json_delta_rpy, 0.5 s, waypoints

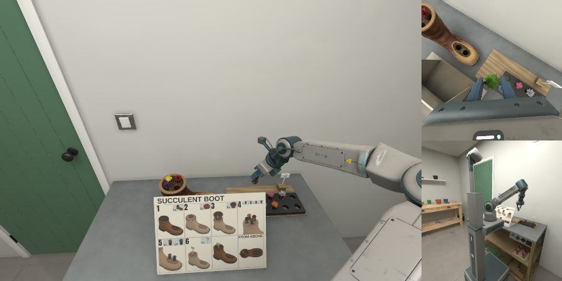R 604 -80 255, 36 29 -89, 64 -77 0, 37. Base. Camera 12 146 824, 83 -4 -55, -5 -100 0

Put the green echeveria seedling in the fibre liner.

{"arm": {"position": {"x": 7.3, "y": 191.3, "z": 23.2}, "rotation": {"roll": 0.3, "pitch": 0.1, "yaw": 2.9}, "grip": 0.29}, "base": {"forward": -0.1, "left": 0.0, "turn_left": 0.0}}
